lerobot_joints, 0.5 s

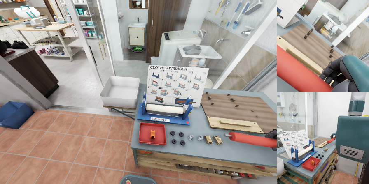R joints 112 115 -120 88 111 -38 -42, 369 -617 126, 20 0 -98, 98 2 20, 36, tips 17 22 124, 20 74 125, 4 73 125, -13 72 121, -28 70 109. Torso joints 793. Base. Camera 131 3 635, 69 10 -72, 14 -99 -1
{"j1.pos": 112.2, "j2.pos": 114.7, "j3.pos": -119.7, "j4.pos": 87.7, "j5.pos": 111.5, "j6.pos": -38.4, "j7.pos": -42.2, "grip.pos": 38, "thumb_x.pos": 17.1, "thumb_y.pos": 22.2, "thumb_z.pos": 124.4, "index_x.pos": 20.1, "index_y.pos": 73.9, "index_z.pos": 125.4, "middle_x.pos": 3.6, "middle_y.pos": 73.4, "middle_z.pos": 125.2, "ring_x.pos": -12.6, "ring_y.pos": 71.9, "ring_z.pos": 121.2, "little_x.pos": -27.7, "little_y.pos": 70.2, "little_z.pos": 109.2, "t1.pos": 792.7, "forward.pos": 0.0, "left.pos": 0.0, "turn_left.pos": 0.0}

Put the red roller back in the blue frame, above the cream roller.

{"j1.pos": 101.3, "j2.pos": 104.3, "j3.pos": -99.9, "j4.pos": 103.5, "j5.pos": 88.7, "j6.pos": -58.0, "j7.pos": -2.5, "grip.pos": 22, "thumb_x.pos": 16.9, "thumb_y.pos": 61.6, "thumb_z.pos": 108.3, "index_x.pos": 20.2, "index_y.pos": 50.2, "index_z.pos": 118.5, "middle_x.pos": 4.2, "middle_y.pos": 61.0, "middle_z.pos": 121.2, "ring_x.pos": -12.2, "ring_y.pos": 67.2, "ring_z.pos": 120.1, "little_x.pos": -27.5, "little_y.pos": 70.6, "little_z.pos": 109.1, "t1.pos": 793.3, "forward.pos": 0.0, "left.pos": -0.2, "turn_left.pos": 0.0}
